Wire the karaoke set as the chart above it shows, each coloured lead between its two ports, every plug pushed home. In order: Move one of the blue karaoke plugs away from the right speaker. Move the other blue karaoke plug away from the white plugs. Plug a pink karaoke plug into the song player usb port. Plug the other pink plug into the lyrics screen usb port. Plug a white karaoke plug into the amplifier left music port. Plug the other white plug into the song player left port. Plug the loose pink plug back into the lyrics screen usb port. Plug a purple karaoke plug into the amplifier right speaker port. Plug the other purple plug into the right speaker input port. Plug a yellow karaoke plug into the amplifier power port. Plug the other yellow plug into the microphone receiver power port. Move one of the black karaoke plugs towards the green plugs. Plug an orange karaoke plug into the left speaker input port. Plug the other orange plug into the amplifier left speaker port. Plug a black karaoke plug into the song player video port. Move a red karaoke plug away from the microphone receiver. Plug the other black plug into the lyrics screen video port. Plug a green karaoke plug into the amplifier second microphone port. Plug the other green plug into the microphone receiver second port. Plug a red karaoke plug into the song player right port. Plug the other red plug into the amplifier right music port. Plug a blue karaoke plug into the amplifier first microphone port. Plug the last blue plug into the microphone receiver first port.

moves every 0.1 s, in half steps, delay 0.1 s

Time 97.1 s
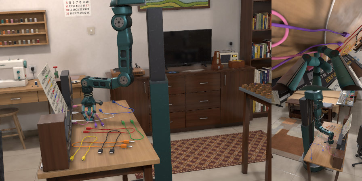C513 R418647718505582442506442419015t500529607i509505654m493504653e483586712

Rm505497495
Rm504498495
Rt500500501
R499506496i484491489m502499499
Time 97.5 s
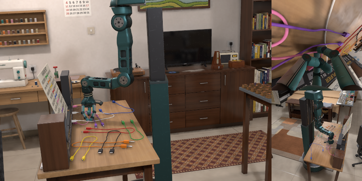C513 R418647717505581442506442419013t500529605i507504652m493504652e483586712

R499498496t500500502i485491489
R499488496m502499500
R501480494i492495494
R501478494i497498498
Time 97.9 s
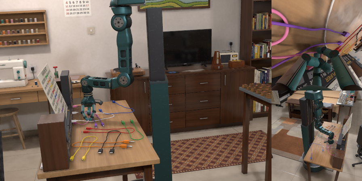C513 R418646718504582443506442419013t500529607i506503652m492504651e484586712

R502480493t500500499i498499499
R501482494t500500498i499499499
R501490494
hold
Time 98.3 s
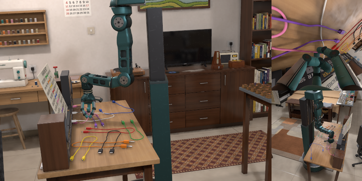C513 R418641718504582443506443418015t500529606i508504653m492505652e484586712

hold
Rt500500501
Rt500500502
hold
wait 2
